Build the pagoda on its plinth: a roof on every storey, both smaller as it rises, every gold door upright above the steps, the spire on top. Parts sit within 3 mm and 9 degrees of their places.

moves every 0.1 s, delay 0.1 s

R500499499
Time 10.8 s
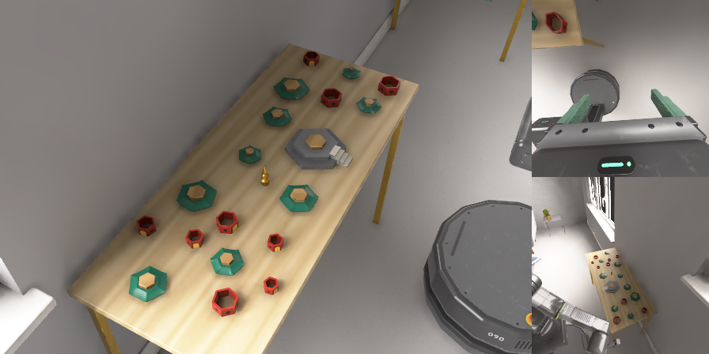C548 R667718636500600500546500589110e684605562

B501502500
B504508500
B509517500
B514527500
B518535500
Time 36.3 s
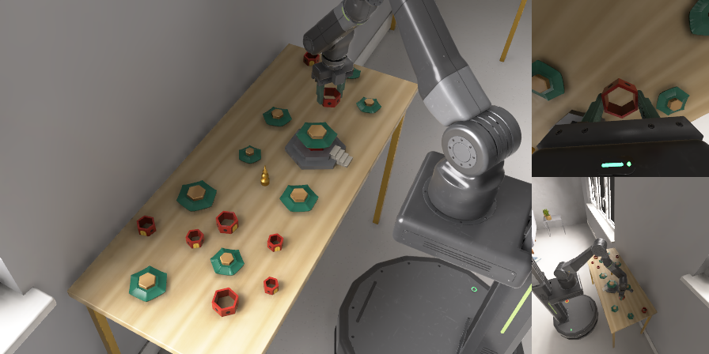C548 R547774577500600500594500534056e563635529

R487474451500531500500
R487475451500531500500
R487477451499531500500
R487481452499530501500
R489490457500526501500
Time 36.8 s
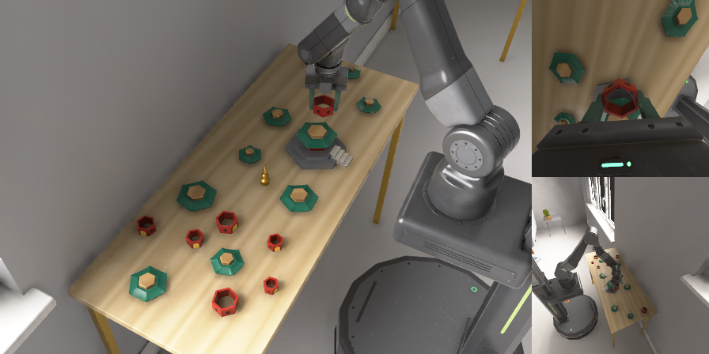C548 R540762552500600500598500479056e562622509

R491499465500521500500
R494506477499514500500
R497509488500507500500
R500508495500503500500
R500504498
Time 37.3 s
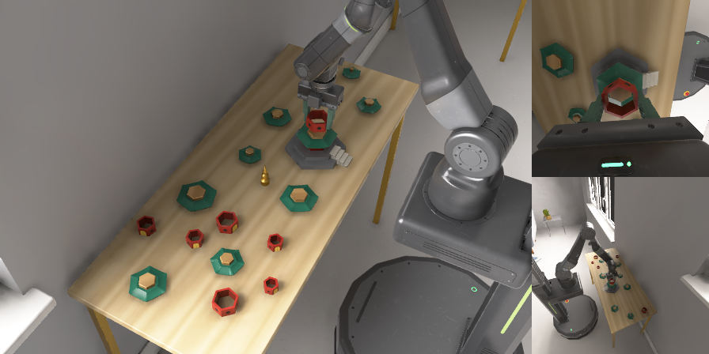C548 R536763539501600500588500453056e559622503

R501501500
hold
hold
hold
R500502499
R500506499
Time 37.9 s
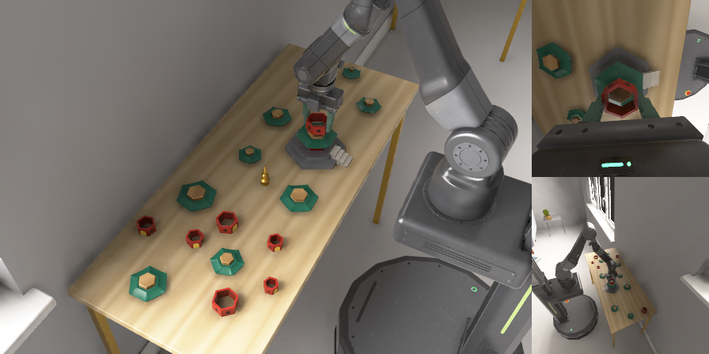C548 R536764539500600500588500452056e558622504

R501509500
R501510500
R501508499
R501505499
R501502499
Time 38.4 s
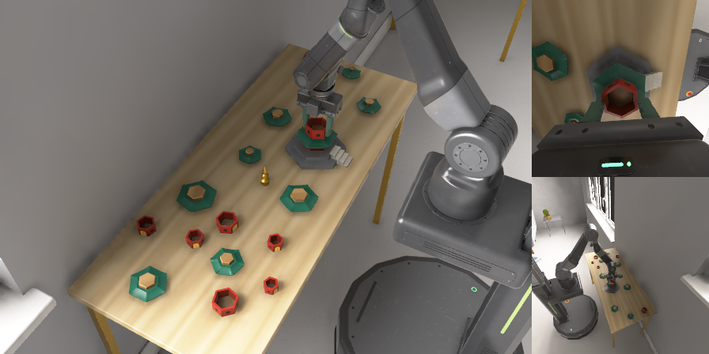C548 R536768539500600500588500452056e555625506

hold
hold
R500499500500500500515
hold
hold
R501500499
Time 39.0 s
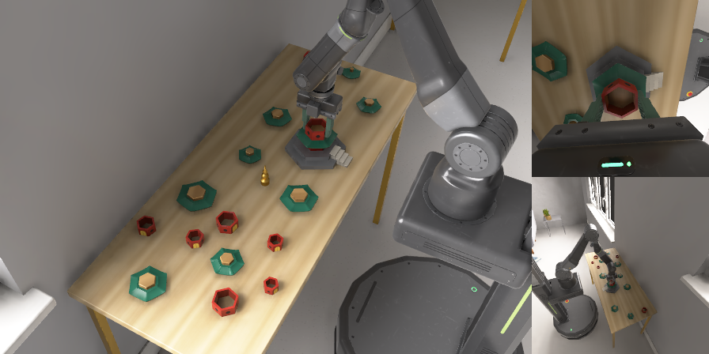C548 R536769539500600500588500452057e555625506

hold
hold
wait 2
R501496500
R501491500
R500483499
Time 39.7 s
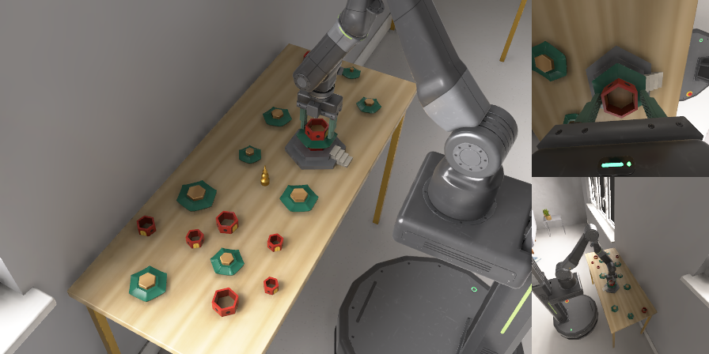C548 R536768539500600500588500452071e556624505

R499475498500500500491
R493473495500499500500
R486476491
R474487485500497500500
R465497480500496500500
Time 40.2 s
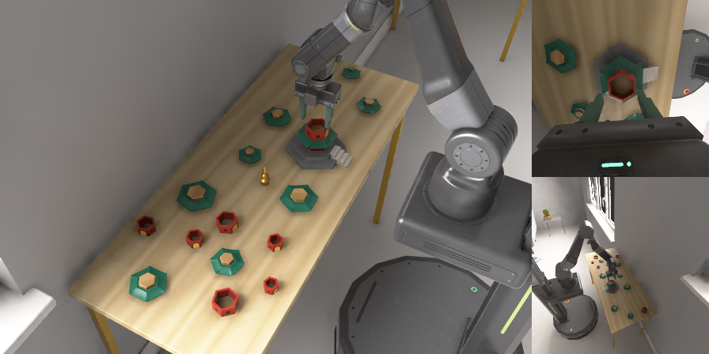C548 R532756536500600500588500453062e560618498

R458505476500495500500
R454508474500495501500
R453510473500495501500
R454510473500495500500
R454510473500495500500
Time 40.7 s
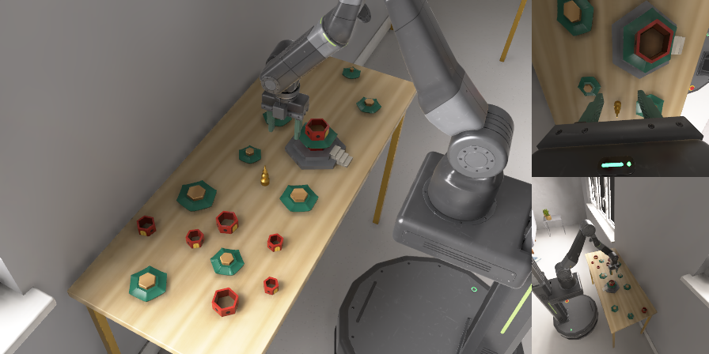C548 R509760523500600501592500462062e547625490

R454510474500495501500
R454510474499495501500
R453509474499495501500
R453509473500495501500
R454510473500495500500
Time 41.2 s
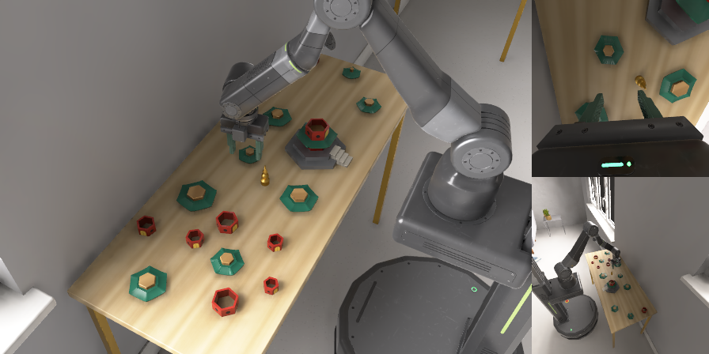C548 R483766509500600500596500470062e534636481

R455510474500495500500
R456510475500495501500
R462511478500495501500
R470512483500496501500
R481513490
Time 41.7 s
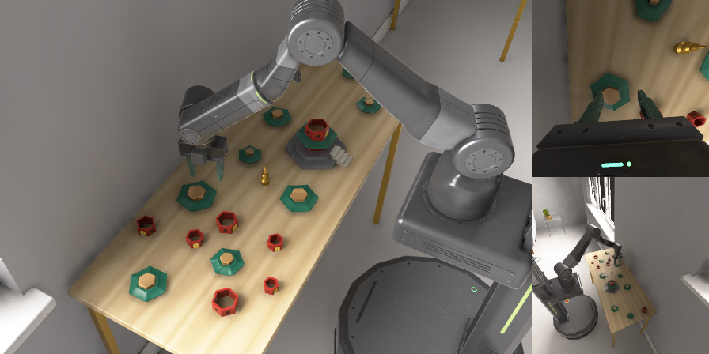C548 R461772496501600501598500479062e523649473

R491512495
R497508498
R500504500
hold
hold
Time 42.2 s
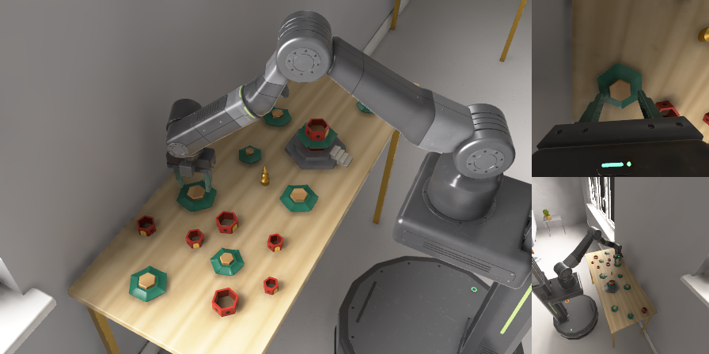C548 R456777494500600501598500480062e520653473

R501499500
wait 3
R501499501
hold
R501499501
hold
hold
R501507501
R501515501
R501516501
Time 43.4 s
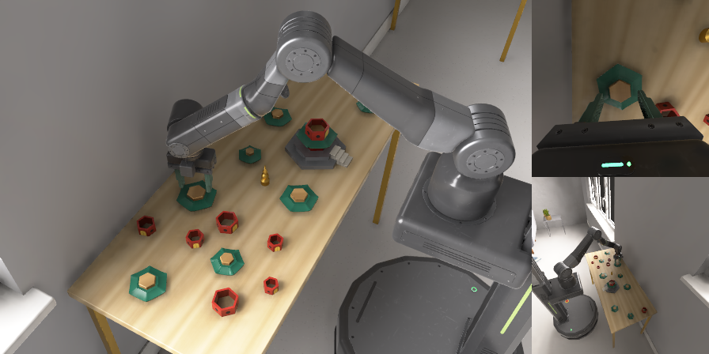C548 R456779494500600501598500480062e519656473

R501511500
R502505500
hold
hold
R501499500499499500476
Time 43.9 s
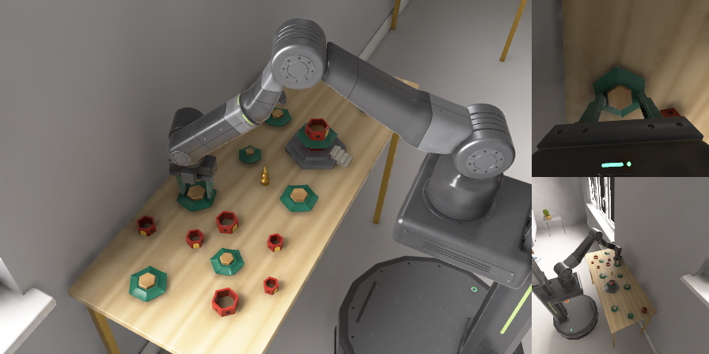C548 R457783494500600501598500480062e518657473

hold
R501499501500500500500
hold
R501499500
hold
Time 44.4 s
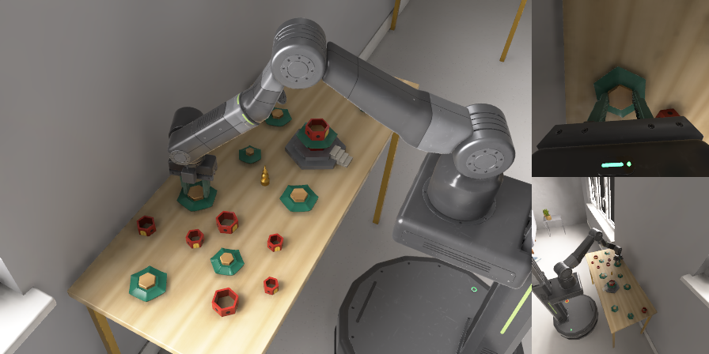C548 R457783494500600500598500481042e518658473

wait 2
R501497500500500500492
R503493501
R510487505500498500500
R518482510500495500500
R528478517500492500500
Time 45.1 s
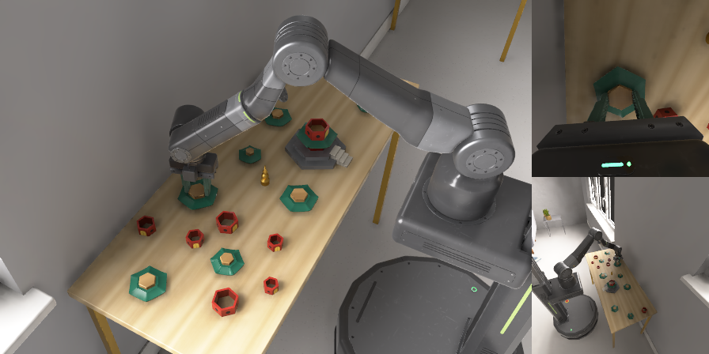C548 R459780495500600500598500483042e521653474

R538477521500490500500
R544476524500489500500
R545476525500488500500
R545477526500487500500
R546477526500487499500
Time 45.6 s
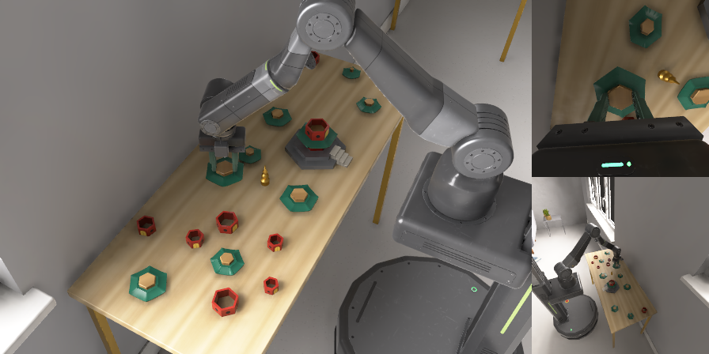C548 R480768507499600500600501503042e534636482

R546477525500488499500
R546477525500488499500
R546478525500488500500
R546479525500488500500
R547483526500488499500
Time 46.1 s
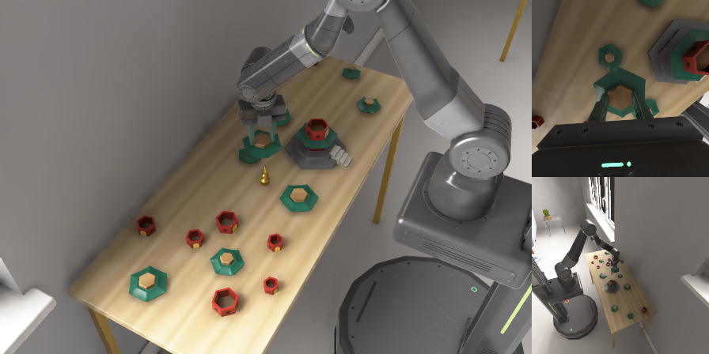C548 R504756521499600500597501525042e551622489

R547487526500488499500
R548493527500488500500
R547497526501488500500
R541502523501489500500
R533505518501491499500
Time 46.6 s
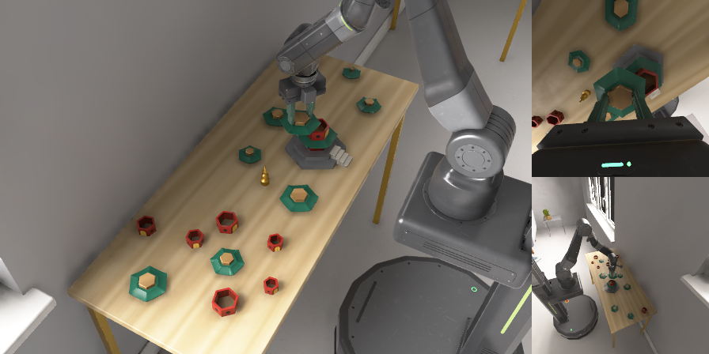C548 R528752535499600500589501546042e563616497

R522508511500495499500
R512510505500498500500
R504508502500499500500
R501505500
hold
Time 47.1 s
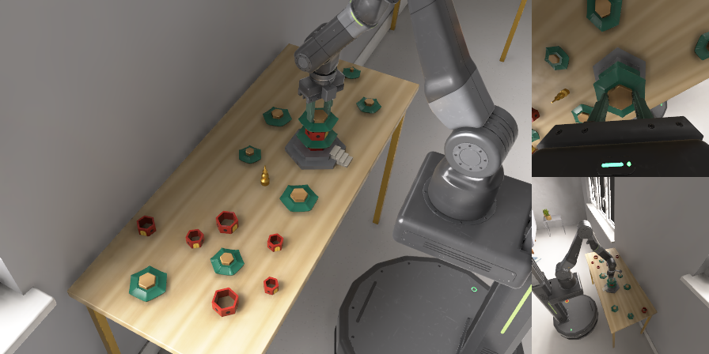C548 R536756539500600500585500552042e563618501

hold
hold
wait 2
R500499498
hold
hold
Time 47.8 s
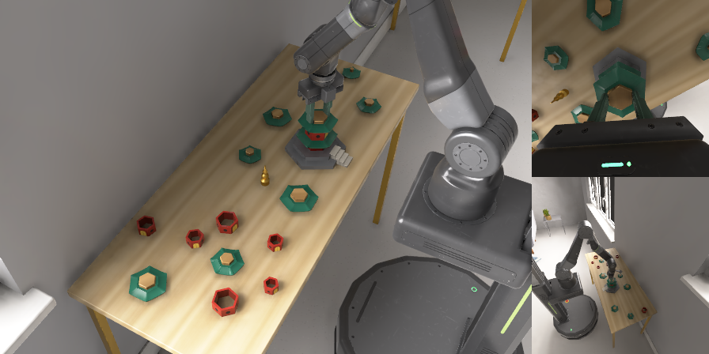C548 R536757539500600500585500552042e563618501

hold
R501502500
R501504500
R501506500
R501507499
R501507499
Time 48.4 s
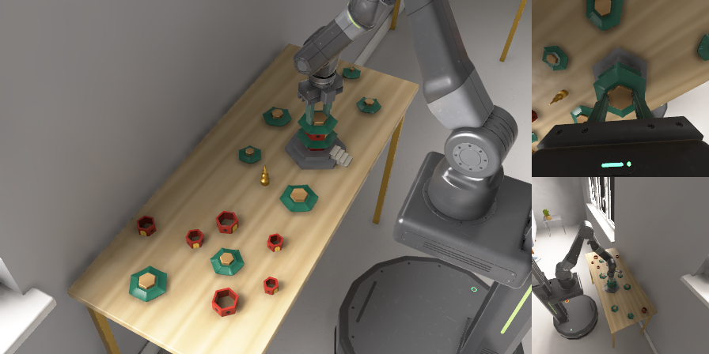C548 R536759539500600500585500552042e561619502

R501505499
hold
hold
R501501500500500500515
hold
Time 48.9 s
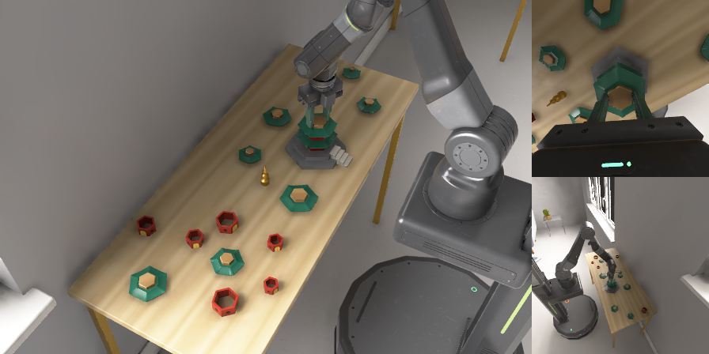C548 R536761539500600500585500552042e561620503

hold
hold
R501499499
hold
hold
R500496499
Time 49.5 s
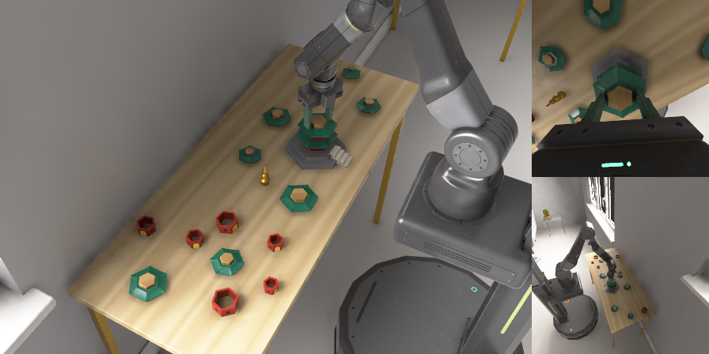C548 R536761539500600500585500552057e560620503

R500492499
R500485497500499500500
R498481492500496500514
R493483482500491500500
R487488472501485500500
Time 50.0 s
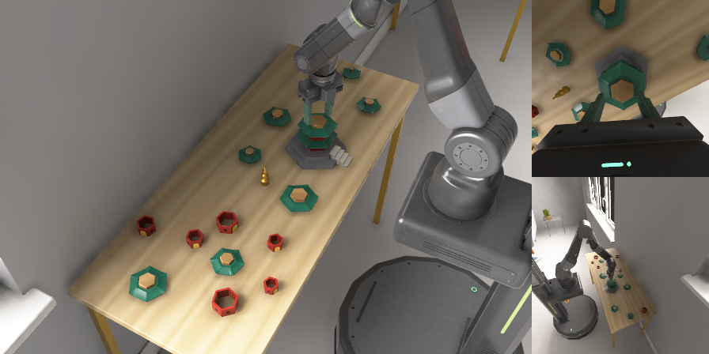C548 R535754536500600500582500558057e564616498

R483497460500479500500
R480504453500475500500
R478507450500473500500
R477508449500472500500
R478508449499472500500
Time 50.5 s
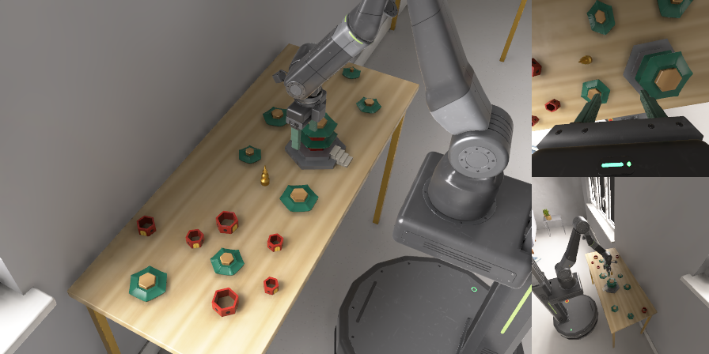C548 R524755511500600501548499588071e558616483

R478508449499473500500
R477508449499473501500
R477508449499472501500
R477508450500472500500
R477508450500473500500
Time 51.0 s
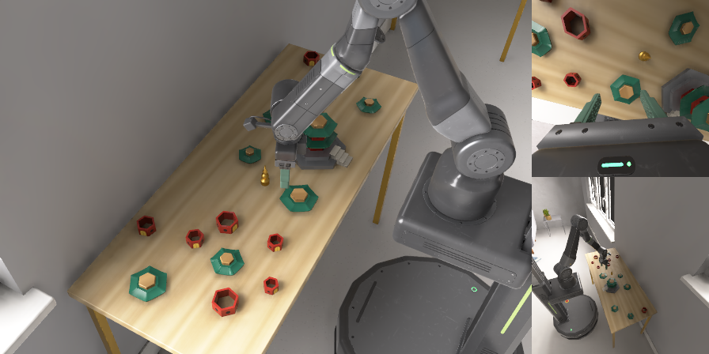C548 R511760484500600501499499600071e551619467

R478509449499473500500
R478508450499473501500
R478508450499473501500
R478507450499472500500
R478508450500472500500
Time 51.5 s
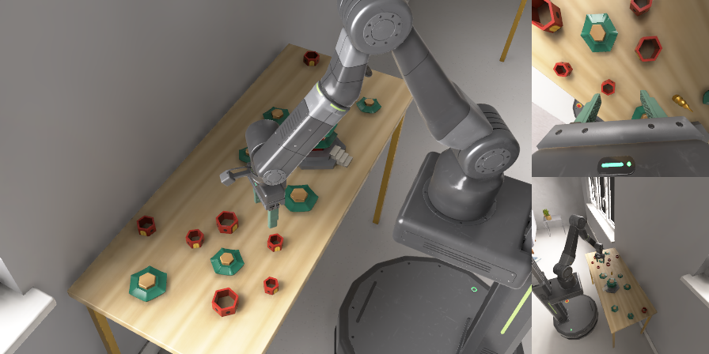C548 R499765457500600500450500587071e544625451

R478508450500473500500
R478508450499473500500
R478508450499473500500
R478508451499473501500
R478508452499474501500
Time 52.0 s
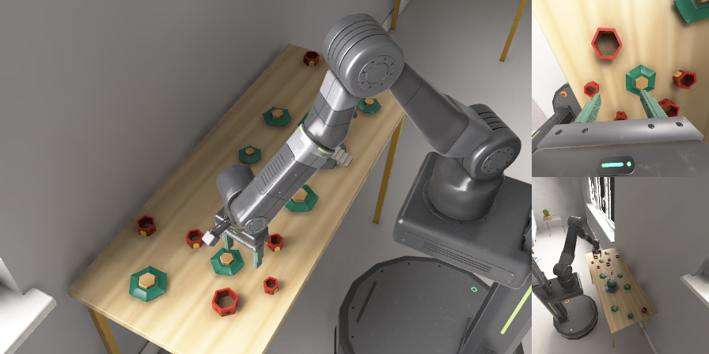C548 R487770430500600500414500551071e540635435

R482509458500477500500
R485511466500481500500
R491512479499488501500
R496511490499494501500
R499508497
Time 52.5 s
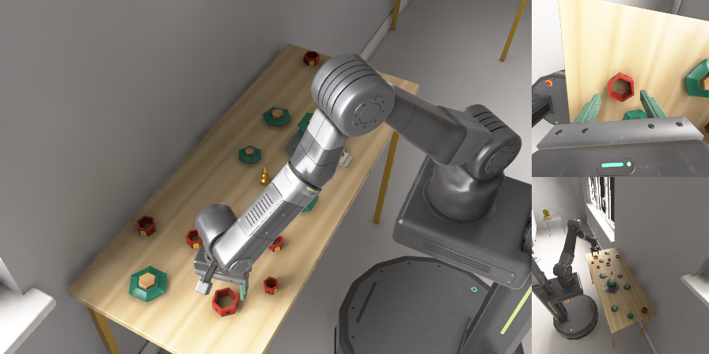C548 R480776415500600500403500524071e536644426

R500505499
hold
R501499501500500500500
R501499501
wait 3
R501499501
R501499502
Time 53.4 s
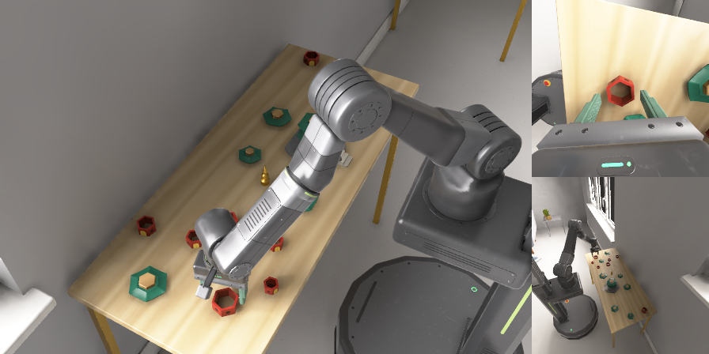C548 R480777415500600500403500524071e535645425

hold
hold
hold
R501504500
R501510500
R501515500
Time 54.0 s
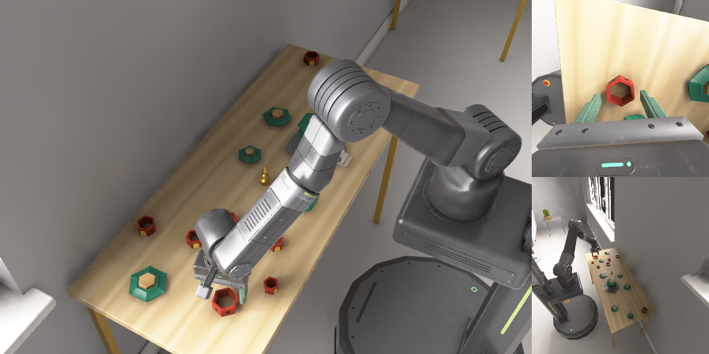C548 R480779415500600500403500524071e534646425

R501516500
R501513500
R501509501
R501504501
hold
